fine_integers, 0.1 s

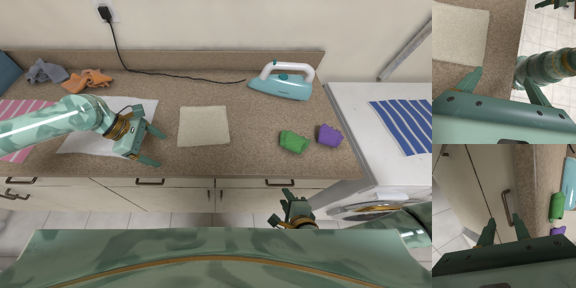R 265 -239 855, 77 -1 -63, 63 -2 77, 37. L 373 177 997, 0 -57 -82, -100 1 -1, 89. Base. Head 0 58. Camera 105 0 1460, 53 0 -85, 0 -100 0
26457,-23944,85451,17118,16716,8003,3709,37309,17690,99724,18657,-18882,5926,8933,0,0,0,-5,10133

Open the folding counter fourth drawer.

26585,-24252,84482,16113,15860,9022,3709,37306,17686,99724,18657,-18882,5927,8933,-5,21,1,-10,10131
